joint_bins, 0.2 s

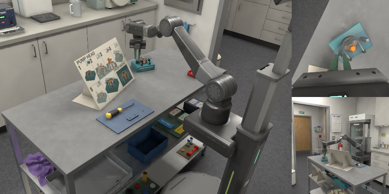R joints 2 68 31 0 81 -136, 786 -90 95, 0 0 -100, -72 -69 0, 14. Torso joints 522. Base. Camera -496 1096 901, 59 -60 -54, -68 -73 6

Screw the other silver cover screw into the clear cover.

128 128 128 128 128 81 0 128 128 128 128
